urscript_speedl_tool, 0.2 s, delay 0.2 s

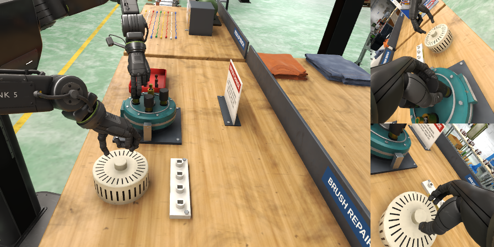R -131 436 516, 0 100 0, 91 0 41, 46, tips 12 10 104, 20 68 105, 6 69 105, -9 33 56, -18 32 50. L -133 420 797, 0 100 3, -29 -3 96, 23, tips 13 -22 104, 20 -58 105, 5 -58 104, -8 -35 48, -18 -34 43. Base. Camera 1435, 4 56 83, 100 -7 0

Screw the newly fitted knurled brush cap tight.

speedl(in_tool([0.000, 0.000, 0.000, 0.00, 0.00, 0.00]), a=5) # right
rq_move(111) # right
set_thumb([0.000, 0.000, 0.000]) # right
set_index([0.000, 0.000, 0.000]) # right
set_middle([0.000, 0.000, 0.000]) # right
set_ring([0.000, 0.000, 0.000]) # right
set_little([0.000, 0.000, 0.000]) # right
speedl(in_tool([0.001, 0.000, -0.002, 0.01, 0.00, 1.13]), a=5) # left
rq_move(229) # left
set_thumb([-0.005, 0.075, 0.029]) # left
set_index([0.003, -0.041, 0.014]) # left
set_middle([0.001, -0.035, 0.014]) # left
set_ring([0.000, 0.000, 0.000]) # left
set_little([0.000, 0.000, 0.000]) # left
set_base([0.000, 0.000, 0.00])
